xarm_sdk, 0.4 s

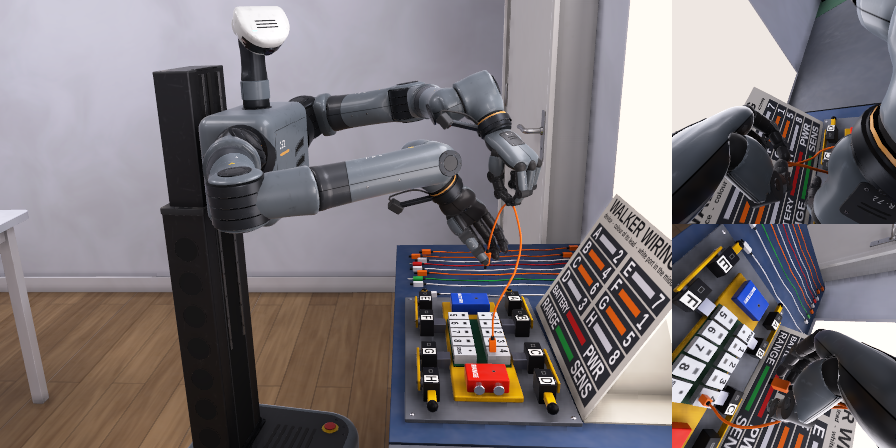R 576 -227 201, 54 -35 -77, 22 94 -28, 31, tips 17 23 124, 26 71 125, 6 70 124, -15 70 121. L 617 -207 296, 0 -1 -100, -75 67 -1, 0, tips 16 -40 108, 24 -50 109, 6 -45 64, -14 -42 56. Base. Camera 609 -1358 623, -26 92 -30, 97 26 -5
right.set_servo_cartesian([575.9, -226.7, 201.2, -160.2, 35.5, 178.7])
right.set_gripper_position(271)
right.move_thumb(16.6, 23.2, 124.0)
right.move_index(25.7, 70.7, 124.7)
right.move_middle(5.6, 70.0, 124.1)
right.move_ring(-14.7, 70.4, 121.5)
left.set_servo_cartesian([617.3, -206.6, 296.4, -179.7, -0.3, -131.7])
left.set_gripper_position(0)
left.move_thumb(16.0, -39.9, 107.8)
left.move_index(24.2, -50.0, 109.1)
left.move_middle(5.6, -44.9, 63.6)
left.move_ring(-13.5, -42.4, 56.5)
base.move(0.0, 0.0, 0.0)

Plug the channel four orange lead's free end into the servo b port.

right.set_servo_cartesian([575.8, -225.9, 202.0, -159.5, 35.2, 178.6])
right.set_gripper_position(165)
right.move_thumb(16.7, 30.3, 124.0)
right.move_index(25.6, 64.8, 124.8)
right.move_middle(5.6, 64.4, 124.4)
right.move_ring(-13.6, 63.3, 120.5)
left.set_servo_cartesian([617.2, -206.6, 296.5, -179.6, -0.3, -131.7])
left.move_thumb(18.8, -50.2, 101.3)
left.move_index(23.2, -39.9, 101.6)
left.move_middle(5.6, -45.0, 63.6)
left.move_ring(-13.4, -42.1, 56.7)
